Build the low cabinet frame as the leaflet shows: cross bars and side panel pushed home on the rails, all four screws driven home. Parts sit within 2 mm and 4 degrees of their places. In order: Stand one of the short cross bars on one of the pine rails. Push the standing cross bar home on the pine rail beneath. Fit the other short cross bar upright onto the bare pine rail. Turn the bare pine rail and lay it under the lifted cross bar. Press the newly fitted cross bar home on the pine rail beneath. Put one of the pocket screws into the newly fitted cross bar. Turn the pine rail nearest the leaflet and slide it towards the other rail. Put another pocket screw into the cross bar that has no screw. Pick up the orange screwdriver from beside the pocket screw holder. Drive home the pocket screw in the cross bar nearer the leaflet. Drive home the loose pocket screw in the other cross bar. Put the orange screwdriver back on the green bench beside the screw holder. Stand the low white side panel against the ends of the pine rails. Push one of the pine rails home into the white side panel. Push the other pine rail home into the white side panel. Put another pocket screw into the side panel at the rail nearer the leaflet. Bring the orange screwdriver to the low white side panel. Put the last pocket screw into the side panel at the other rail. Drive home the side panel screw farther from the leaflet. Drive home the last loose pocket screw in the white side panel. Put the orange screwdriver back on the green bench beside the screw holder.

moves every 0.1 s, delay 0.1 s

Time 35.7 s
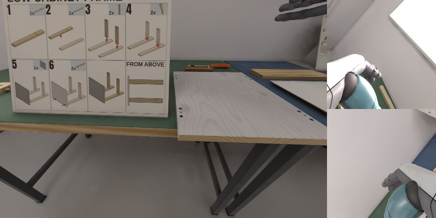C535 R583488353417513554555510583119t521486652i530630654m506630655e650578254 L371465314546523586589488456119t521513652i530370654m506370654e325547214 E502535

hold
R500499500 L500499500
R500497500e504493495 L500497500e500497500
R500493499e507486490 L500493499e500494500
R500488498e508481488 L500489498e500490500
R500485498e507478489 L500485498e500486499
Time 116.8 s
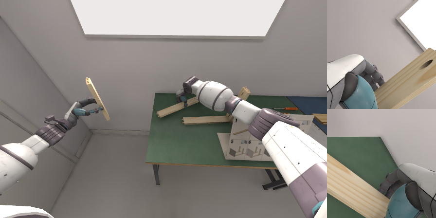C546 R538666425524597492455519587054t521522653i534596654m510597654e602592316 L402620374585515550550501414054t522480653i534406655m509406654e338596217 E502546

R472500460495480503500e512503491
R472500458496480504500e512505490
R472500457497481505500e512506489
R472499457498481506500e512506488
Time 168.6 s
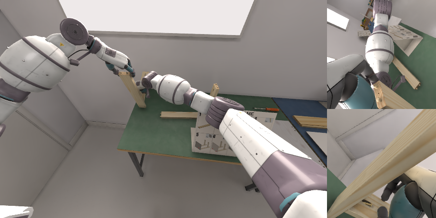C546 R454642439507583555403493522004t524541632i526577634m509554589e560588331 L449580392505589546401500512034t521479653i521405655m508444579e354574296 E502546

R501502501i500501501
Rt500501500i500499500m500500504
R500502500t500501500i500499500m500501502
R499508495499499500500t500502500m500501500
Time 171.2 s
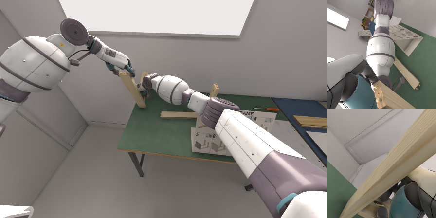C546 R453650436505589545402497518004t524541633i527575635m509555593e556590331 L449580392505589546401500511034t521479653i521405655m508444579e354574296 E502546

hold
Rt500504500i500497501
Rt500505500i500496500
Ri501495500
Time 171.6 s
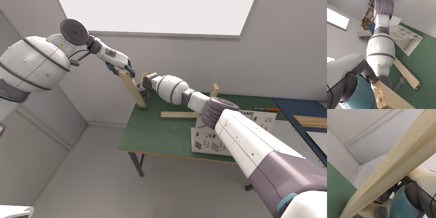C546 R453650436505589545402497518003t524541633i527575635m509555593e556590331 L449580392505589546401500511034t521479653i521405655m508444579e354574296 E502546

R501502501t500504500i501495500
Rt500503500i500496500
Rt500503500i500496501
Rt500499499i499500500
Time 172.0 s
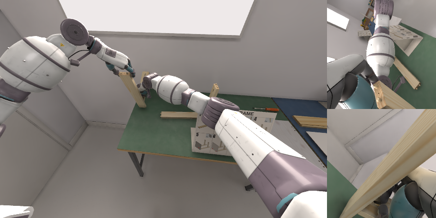C546 R453650436506589545402497518000t524546633i527569635m509555593e556590330 L449580392505589546401500511034t521479653i521405655m508444579e354574296 E502546

Rt500501498i500499499m500500499
Rt501503497i501498498m500499496
Rt501503499
Rm500500496
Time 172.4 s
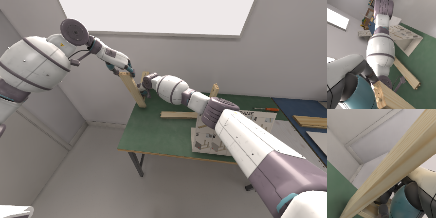C546 R454650436506589545402497518000t524546633i527569635m509554592e556590330 L449580392505589546401500512034t521479653i521405655m508444579e354574296 E502546

Ri500497499m500500496
Rt500502499m500500496
Rm500500496
hold
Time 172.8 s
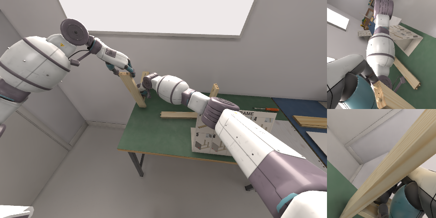C546 R453650436506589545402497518000t524547633i527569635m509554586e556590331 L449580392505589546401500511034t521479653i521405655m508444579e354574296 E502546

Rm500500497
R500501501497500500500
R500500501493500501500m500501497
R500499502491500501500t500502500
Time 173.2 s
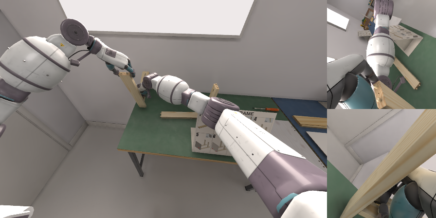C546 R454651436506589544402497519000t524547632i528567634m509554583e555589331 L449580392505589546401500511034t521479653i521405655m508444579e354574296 E502546

R499500501492500501500m500501499e488492504
R499501500495500501500m500500501
R500501500i500499500
Rt500502499i500498500
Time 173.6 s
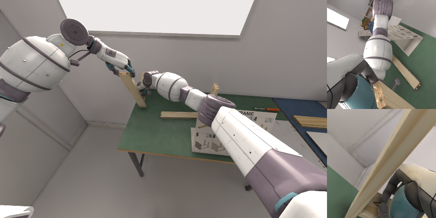C546 R454650436504594535402498519000t524549632i528567634m509555581e552587332 L449580392505589546401500511034t521479653i521405655m508444579e354574296 E502546

Rm500500499
hold
R500501500502500500500
R499501500505500499500
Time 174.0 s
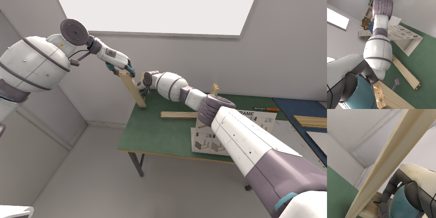C546 R454650436504594535402497519000t524549632i528566634m509555581e551587332 L449580392505589546401500511034t521479653i521405655m508444579e354574296 E502546

R499501499506500499500t500501500m500500502
Rm500500503
R500501500m500500503
Rm500500502
